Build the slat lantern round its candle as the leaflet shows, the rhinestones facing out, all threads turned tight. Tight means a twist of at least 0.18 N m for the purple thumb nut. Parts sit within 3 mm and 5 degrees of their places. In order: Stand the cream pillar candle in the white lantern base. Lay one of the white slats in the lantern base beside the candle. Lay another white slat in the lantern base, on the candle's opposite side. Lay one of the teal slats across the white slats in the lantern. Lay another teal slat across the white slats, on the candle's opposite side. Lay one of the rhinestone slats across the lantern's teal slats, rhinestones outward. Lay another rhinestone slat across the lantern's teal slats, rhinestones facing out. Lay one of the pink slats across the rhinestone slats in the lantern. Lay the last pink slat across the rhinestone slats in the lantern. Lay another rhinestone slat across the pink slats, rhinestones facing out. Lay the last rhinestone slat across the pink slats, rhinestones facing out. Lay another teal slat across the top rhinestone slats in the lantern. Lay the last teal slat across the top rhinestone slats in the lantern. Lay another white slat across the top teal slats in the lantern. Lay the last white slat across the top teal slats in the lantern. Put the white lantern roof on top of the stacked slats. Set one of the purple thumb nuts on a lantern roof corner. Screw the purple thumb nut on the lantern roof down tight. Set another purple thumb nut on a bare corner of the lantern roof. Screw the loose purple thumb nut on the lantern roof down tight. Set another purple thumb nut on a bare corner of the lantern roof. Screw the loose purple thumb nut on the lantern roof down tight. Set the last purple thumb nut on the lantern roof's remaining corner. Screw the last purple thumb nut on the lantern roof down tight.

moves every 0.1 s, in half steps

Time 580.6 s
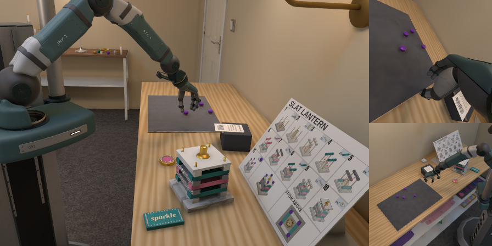C523 R508610550500600500578500562040t515519624i521574625m504574626e432503486

hold
hold
R500480507 B500500500
R500464520500498500500
R499478550498492501500
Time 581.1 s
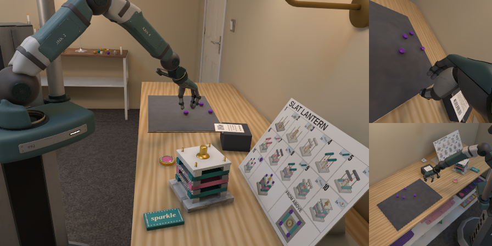C523 R508606552500600500578500562040t515519624i521574625m504574626e431502486

R500504579498490504500
R500524600496488505500
R498532607498488504500
R496534601498488501500
R497534593498490501500
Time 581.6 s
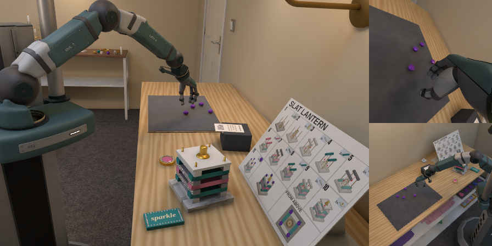C523 R508611577497600496571505571040t515519624i521574625m504574626e436517500

R498530580498492501500
R496528567498494501500
R496528547500496500500
R498530528500498500500
R499520513
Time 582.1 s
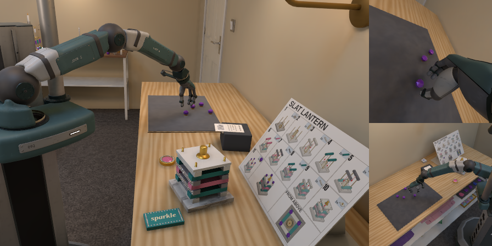C523 R507619592495600494567507574040t515519624i521574625m504574626e438535509

hold
hold
hold
R500522500
R500544500
